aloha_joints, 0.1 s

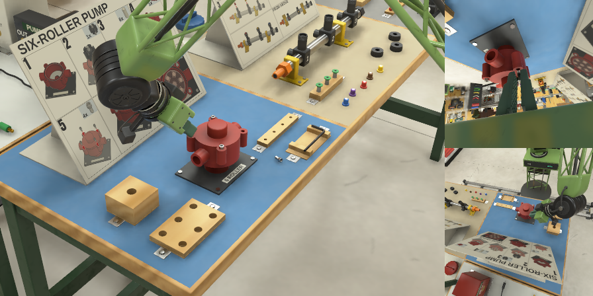R joints -18 40 100 -38 65 141, 806 106 98, -9 -62 -78, 99 -14 0, 9. Torso joints 586. Camera 178 902 795, 46 -66 -59, -82 -58 1
[-0.322, 0.705, 1.749, -0.669, 1.138, 2.468, 0.08, 0.586]

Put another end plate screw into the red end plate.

[-0.321, 0.712, 1.751, -0.672, 1.131, 2.473, 0.05, 0.586]
